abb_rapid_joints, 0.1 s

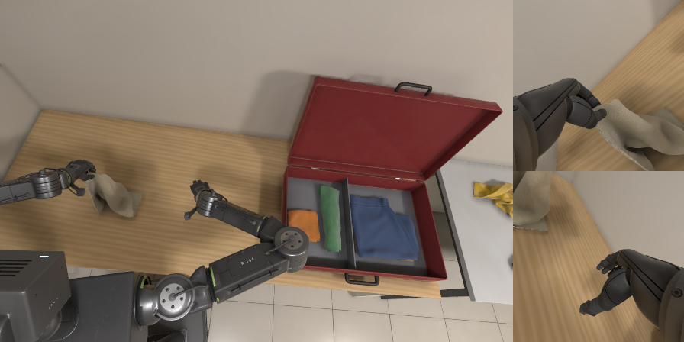R joints 96 81 -120 133 41 -43 54, 423 -257 970, 4 1 -100, 94 33 4, 66, tips 13 0 105, 18 78 105, 3 79 105, -11 80 102, -23 80 90. L joints 102 46 -116 119 44 -51 77, 525 115 1016, 10 -3 -99, -95 30 -10, 0, tips 15 -38 101, 13 -51 105, 3 -48 105, -11 -44 102, -23 -45 92. Torso joints 786. Base. Camera 37 -314 1965, 43 -17 -89, -14 -98 12
T_ROB_R: MoveAbsJ [95.9,81.2,-119.6,133.4,41.1,-43.3,53.6], vmax, fine, tool0;
T_ROB_R: g_MoveTo 66.2;
T_ROB_R: Set_thumb [12.6,-0.1,104.6];
T_ROB_R: Set_index [17.7,78.4,105.3];
T_ROB_R: Set_middle [3.4,79.0,105.3];
T_ROB_R: Set_ring [-10.8,79.5,102.2];
T_ROB_R: Set_little [-23.1,80.0,89.8];
T_ROB_L: MoveAbsJ [101.5,46.0,-116.2,118.6,44.0,-51.3,76.7], vmax, fine, tool0;
T_ROB_L: g_MoveTo 0.0;
T_ROB_L: Set_thumb [15.4,-38.4,101.4];
T_ROB_L: Set_index [13.4,-51.0,105.4];
T_ROB_L: Set_middle [3.1,-48.0,104.6];
T_ROB_L: Set_ring [-10.6,-43.5,102.0];
T_ROB_L: Set_little [-22.9,-45.2,91.6];
Set_torso [786.2];
Set_base [0.0,0.0,0.0];

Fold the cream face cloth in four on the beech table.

T_ROB_R: MoveAbsJ [95.2,77.1,-119.4,132.6,40.9,-43.6,55.0], vmax, fine, tool0;
T_ROB_R: g_MoveTo 66.4;
T_ROB_R: Set_thumb [12.7,0.3,104.8];
T_ROB_R: Set_index [17.6,78.1,105.1];
T_ROB_R: Set_middle [3.4,78.5,105.3];
T_ROB_R: Set_ring [-10.8,79.4,102.3];
T_ROB_R: Set_little [-23.0,80.1,89.8];
T_ROB_L: MoveAbsJ [100.3,48.4,-119.1,117.3,41.9,-48.4,76.2], vmax, fine, tool0;
T_ROB_L: Set_thumb [16.8,-60.2,88.7];
T_ROB_L: Set_index [16.3,-32.4,98.0];
T_ROB_L: Set_middle [3.9,-40.3,100.9];
T_ROB_L: Set_ring [-10.6,-43.9,102.0];
Set_base [-0.1,0.1,0.0];
